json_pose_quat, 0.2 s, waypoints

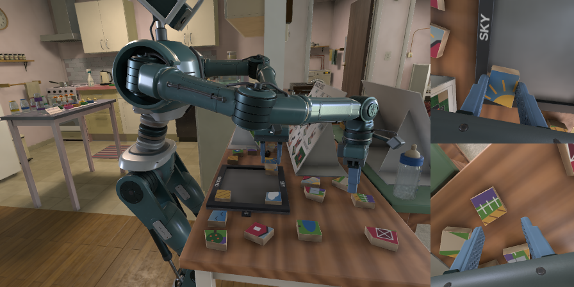R 605 -220 65, 4 -2 -100, -47 -88 0, 54. L 393 -66 73, -1 1 -100, -99 15 1, 40. Base. Camera 319 -878 405, -13 94 -32, 99 13 -5
{"right": {"position": [0.605, -0.220, 0.065], "rotation": [0.007, 0.970, -0.240, 0.021], "gripper": 0.054}, "left": {"position": [0.393, -0.066, 0.073], "rotation": [0.002, -0.653, 0.757, 0.007], "gripper": 0.040}, "base": [0.000, 0.000, 0.000]}

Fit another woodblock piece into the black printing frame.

{"right": {"position": [0.639, -0.218, 0.052], "rotation": [0.005, 0.991, -0.133, 0.032]}, "left": {"position": [0.391, -0.086, 0.063], "rotation": [0.002, -0.698, 0.716, 0.002], "gripper": 0.038}}
